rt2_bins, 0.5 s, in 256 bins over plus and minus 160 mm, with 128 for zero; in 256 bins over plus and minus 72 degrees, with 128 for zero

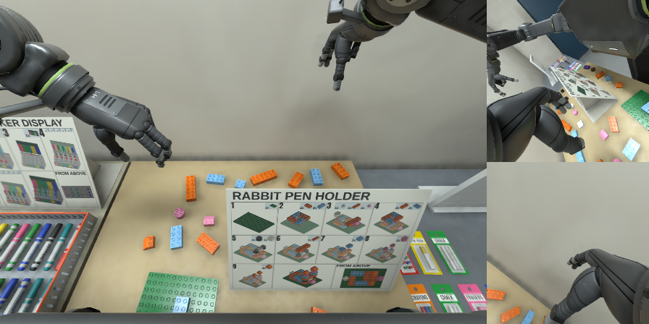R 538 -186 402, 0 0 -100, 100 0 0, 81, tips 13 -11 103, 20 89 104, 5 90 105, -8 34 56, -18 33 51. L 340 171 356, 0 0 -100, 8 100 0, 51, tips 12 -7 104, 20 -71 105, 5 -71 105, -8 -34 56, -18 -33 50. Base. Head 0 52. Camera 129 0 612, 62 0 -79, 0 -100 0

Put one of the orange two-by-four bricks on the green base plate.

0 133 94 67 128 128 104 83 128 141 129 128 114 129 128 114 128 128 128 128 128 128 128 128 128 128 128 128 128 91 128 128 128 128 128 128 128 128 128 128 128 128 128 128 128 128 128 128 128 128
